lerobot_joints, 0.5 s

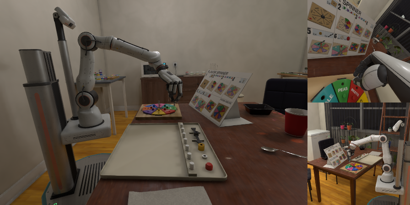R joints 12 4 108 -52 55 52, 599 -199 101, 0 -2 -100, 53 -85 1, 2, tips 22 56 177, 34 78 178, 9 80 178, -14 60 80, -31 59 73. Torso joints 286. Base. Camera 214 -1045 336, 27 93 -26, 96 -29 -4
{"j1.pos": 11.7, "j2.pos": 4.0, "j3.pos": 107.7, "j4.pos": -52.2, "j5.pos": 55.0, "j6.pos": 52.3, "grip.pos": 2, "thumb_x.pos": 22.0, "thumb_y.pos": 55.8, "thumb_z.pos": 177.0, "index_x.pos": 33.9, "index_y.pos": 78.4, "index_z.pos": 178.1, "middle_x.pos": 9.3, "middle_y.pos": 80.3, "middle_z.pos": 178.4, "ring_x.pos": -14.0, "ring_y.pos": 60.0, "ring_z.pos": 80.0, "little_x.pos": -31.1, "little_y.pos": 59.4, "little_z.pos": 72.5, "t1.pos": 285.8, "forward.pos": 0.0, "left.pos": 0.0, "turn_left.pos": 0.0}

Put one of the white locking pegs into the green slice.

{"j1.pos": 8.2, "j2.pos": 4.7, "j3.pos": 109.5, "j4.pos": -51.8, "j5.pos": 52.4, "j6.pos": 54.5, "grip.pos": 0, "thumb_x.pos": 21.9, "thumb_y.pos": 66.4, "thumb_z.pos": 173.8, "index_x.pos": 32.9, "index_y.pos": 73.4, "index_z.pos": 176.1, "middle_x.pos": 8.9, "middle_y.pos": 73.2, "middle_z.pos": 175.4, "ring_x.pos": -14.3, "ring_y.pos": 61.2, "ring_z.pos": 79.6, "little_x.pos": -30.6, "little_y.pos": 59.4, "little_z.pos": 72.5, "t1.pos": 285.8, "forward.pos": 0.0, "left.pos": 0.0, "turn_left.pos": 0.0}
